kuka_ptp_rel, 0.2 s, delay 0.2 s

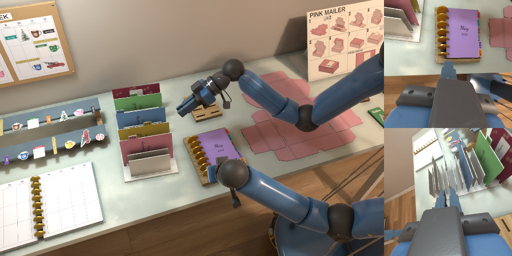R joints 21 21 103 29 -78 -13, 672 -335 164, 78 20 -59, 8 -97 -23, 13. L joints -22 33 82 31 -98 -56, 579 -113 108, 3 -57 -82, -100 -5 0, 0. Torso joints 588. Base. Camera 759 470 1035, -10 -64 -77, -99 12 3

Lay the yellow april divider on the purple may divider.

R: PTP_REL {A1 -0.32, A2 0.27, A3 -0.98, A4 -0.15, A5 0.74, A6 -0.12}
L: PTP_REL {A1 0.01, A2 0.02, A3 -0.05, A4 0.00, A5 0.02, A6 -0.02}
L: GRIP(0.1)
